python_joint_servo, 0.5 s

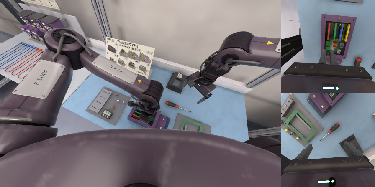R joints 135 62 -139 125 -72 11 -153, 385 -290 233, 0 0 -100, 87 50 0, 110. L joints 94 2 -110 116 -70 -6 88, 274 -37 131, 0 0 -100, 91 -42 0, 11. Torso joints 867. Base. Head 0 60. Camera 121 -4 694, 49 0 -87, 0 -100 0
right.servo_j([2.359, 1.083, -2.434, 2.189, -1.264, 0.194, -2.678])
right.gripper.move(0.110)
left.servo_j([1.638, 0.028, -1.927, 2.026, -1.222, -0.099, 1.538])
left.gripper.move(0.011)
torso.move(0.867)
base.move(0.000, 0.000, 0.000)
head.move(0.001, 1.051)

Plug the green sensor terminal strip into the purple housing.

right.servo_j([2.360, 1.085, -2.435, 2.190, -1.265, 0.194, -2.679])
left.servo_j([1.551, 0.002, -2.018, 1.947, -1.158, -0.186, 1.484])
left.gripper.move(0.000)
